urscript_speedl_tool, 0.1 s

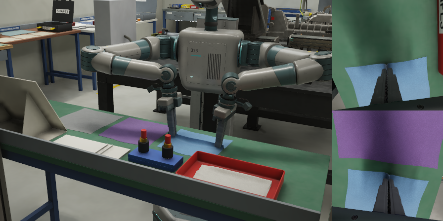R 38 620 1439, 10 99 -6, 49 0 87, 3. L 219 620 1336, -11 99 6, -49 0 -87, 2. Base. Camera 645, 1 34 94, 100 -1 0

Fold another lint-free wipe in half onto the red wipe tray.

speedl(in_tool([-0.007, -0.008, -0.068, 0.00, 0.00, 0.00]), a=5) # right
rq_move(249) # right
speedl(in_tool([-0.014, 0.001, -0.072, 0.00, 0.00, 0.00]), a=5) # left
rq_move(248) # left
set_base([0.000, 0.000, 0.00])
